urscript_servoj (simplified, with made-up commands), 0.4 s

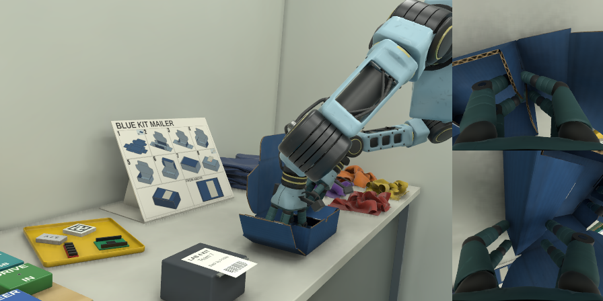R joints 29 41 -68 106 41 -45 -45, 427 -42 61, 31 50 -81, -33 86 40, 54, tips 19 -35 131, 19 35 131, -19 30 131, -19 -36 131. L joints 21 42 -61 112 31 -82 -37, 361 157 31, 13 1 -99, 11 99 3, 0, tips 19 -4 123, 19 -17 130, -19 -7 126, -19 8 127. Torso joints 791. Base. Camera -199 1068 392, 63 -76 -15, -76 -64 6
right: servoj([0.5081, 0.7193, -1.1855, 1.8421, 0.7216, -0.7796, -0.7929])
right: rq_move(131)
right: set_thumb([0.019, -0.035, 0.131])
right: set_index([0.019, 0.035, 0.131])
right: set_middle([-0.019, 0.030, 0.131])
right: set_ring([-0.019, -0.036, 0.131])
left: servoj([0.3641, 0.7399, -1.0657, 1.9587, 0.5490, -1.4278, -0.6399])
left: rq_move(255)
left: set_thumb([0.019, -0.004, 0.123])
left: set_index([0.019, -0.017, 0.130])
left: set_middle([-0.019, -0.007, 0.126])
left: set_ring([-0.019, 0.008, 0.127])
set_torso([0.791])
set_base([0.000, 0.000, 0.0000])

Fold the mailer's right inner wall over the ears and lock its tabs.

right: servoj([0.3282, 0.6603, -1.1528, 1.8996, 0.1251, -0.8371, -0.5260])
right: rq_move(132)
right: set_middle([-0.019, 0.023, 0.131])
left: servoj([0.3634, 0.7360, -1.0718, 1.9508, 0.5393, -1.4264, -0.6403])
left: set_thumb([0.019, -0.018, 0.112])
left: set_index([0.019, 0.002, 0.122])
left: set_middle([-0.019, 0.005, 0.120])
left: set_ring([-0.019, -0.005, 0.120])
set_base([0.000, 0.000, -0.0003])
